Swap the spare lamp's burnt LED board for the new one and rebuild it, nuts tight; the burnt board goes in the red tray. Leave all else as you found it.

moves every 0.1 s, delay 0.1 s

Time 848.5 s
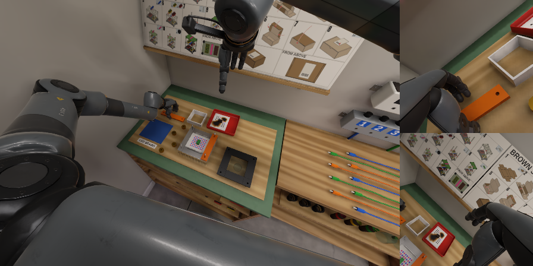C555 R516564345500600500527500596096t517487622i529606623m506607625r482607621e592526286 L455667401500600500461500408048t517486624i526421624m506421624r487460567e410564318 E516556

L500504500500501500500
L500504500
L500505500
L500505500
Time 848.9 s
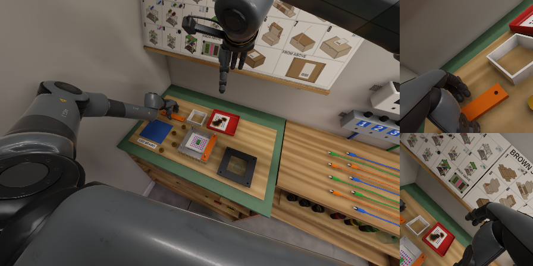C555 R516564345500600500527500596096t517487622i529606623m506607625r482607621e592526286 L455669401500600500460500408048t517486624i526421624m506421624r487460567e411565318 E516556

L500504500
L501504500
L501504500
L500504500
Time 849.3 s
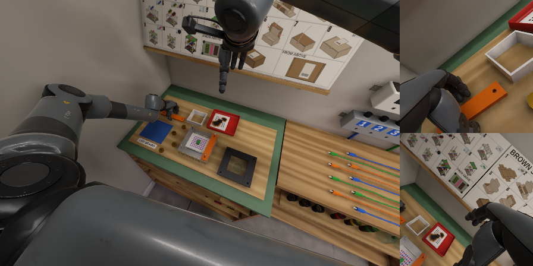C555 R516564345500600500527500596096t517487622i529606623m506607625r482607621e592526286 L455671401500600500460500408049t517487624i526421624m506421624r487460567e412567318 E516556

L500500499t500499500
hold
L499500501t500499500
hold
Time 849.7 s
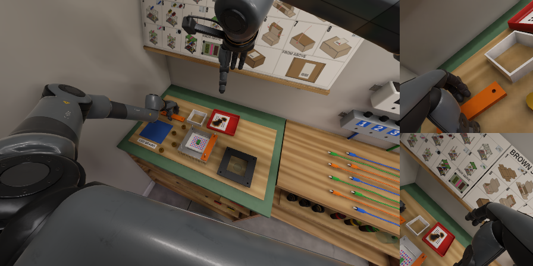C555 R516564345500600500527500596096t517487622i529606623m506607625r482607621e592526286 L455671401500600500460500408048t517486624i526421624m506421624r487460567e412567318 E516556

hold
hold
Lt500494500i500505500m500505500
Lt500489500i499511500m500511500
Lt500488500i499511500m500512500
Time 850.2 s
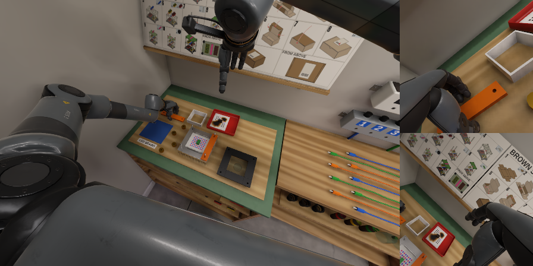C555 R516564345500600500527500596096t517487622i529606623m506607625r482607621e592526286 L455671401500600500460500408039t517481624i526427624m506426624r487460567e412567318 E516556

Lt500489500i499511500m500511500
Lt500497499i500501500m500501499
Lt501487496i500504498m500504497r500500498
Lt502477493i499508497m500508496r500500497
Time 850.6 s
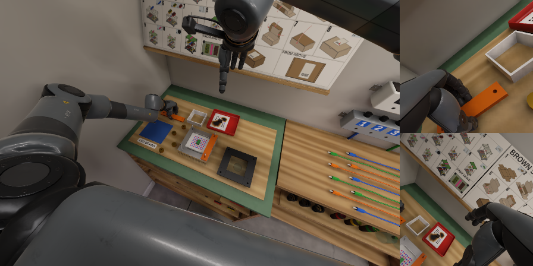C555 R516564345500600500527500596096t517487622i529606623m506607625r482607621e592526286 L454671401500600500460500408028t517477623i525432624m506432624r487460566e412567318 E516556

Lt503475492i499511497m500510496r500500497
Li499513497m500512496r500500497
Lr500500497
Lr500500497
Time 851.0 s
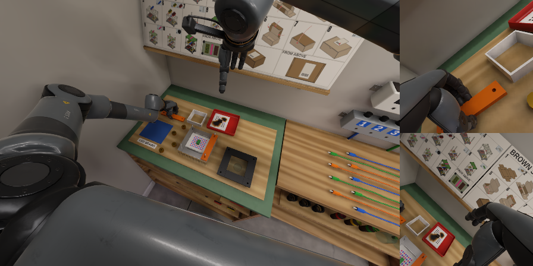C555 R516564345500600500527500596096t517487622i529606623m506607625r482607621e592526286 L455671401500600500460500408026t517475623i525432624m506432624r487460562e412567318 E516556

Lm500512496r500500497
hold
L500499500r500499498
L501494499500499500500
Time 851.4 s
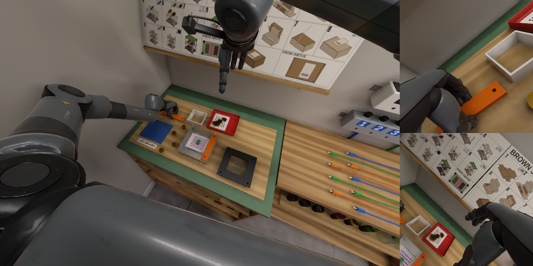C555 R516564345500600500527500596096t517487622i529606623m506607625r482607621e592526286 L455671401500600500460500408026t517475623i525432624m506432624r487460559e412567317 E516556

L502486497500497501500
L505479491500491501500r500499498
L510474482500483500500
L515474472500474500500
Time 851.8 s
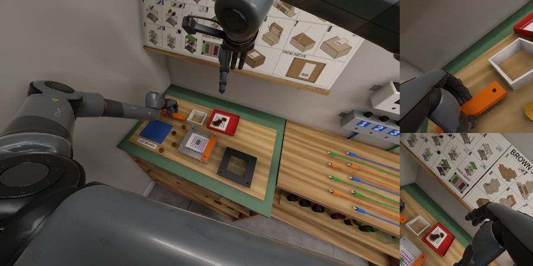C555 R516564345500600500527500596096t517487622i529606623m506607625r482607621e592526286 L457662397500600500474500404026t517475623i525432624m506432624r487458557e406562315 E516556

L519476465500466500500e491494495
L522479462500462500500
L522481461499462501500
L523482459499461501500
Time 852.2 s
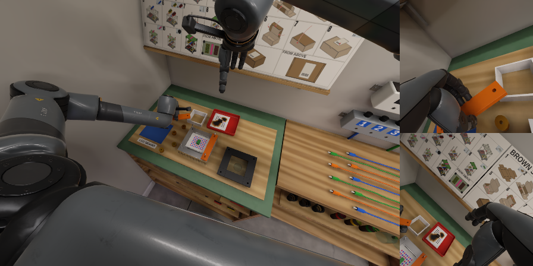C555 R516563345500600500527500596096t517487622i529606623m506607625r482607621e592526286 L466652381500600501528501404026t517475623i525432624m506432624r487458556e404562314 E516556

L523482459499460501500e521512511
L522486459499461501500e526515512
L522492459499461501500e530519511
L520500464499465501500
